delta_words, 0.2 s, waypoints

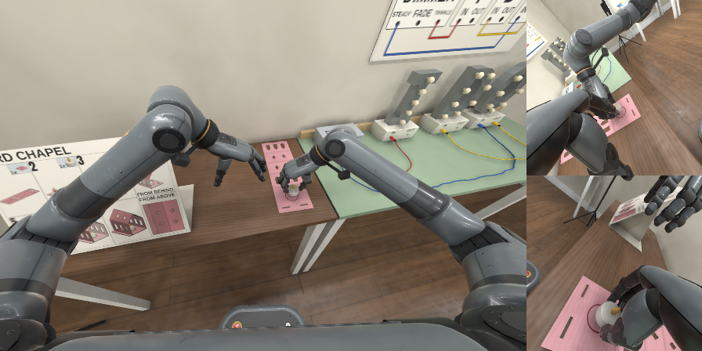R 103 489 372, 0 100 4, -100 0 -3, 29, tips 17 22 124, 26 69 125, 6 67 124, -14 62 121. L -62 361 307, -2 100 -2, -97 -2 -26, 96, tips 17 13 122, 29 -106 123, 6 -107 125, -18 -107 121. Base. Camera 1331, 0 75 66, 100 0 0

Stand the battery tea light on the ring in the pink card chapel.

R down 17 near 1 tipaway 0 close 14t502513498i499490498m500497499r500500500 L right 2 down 44 away 4 cw 3 tipleft 1 B500500500
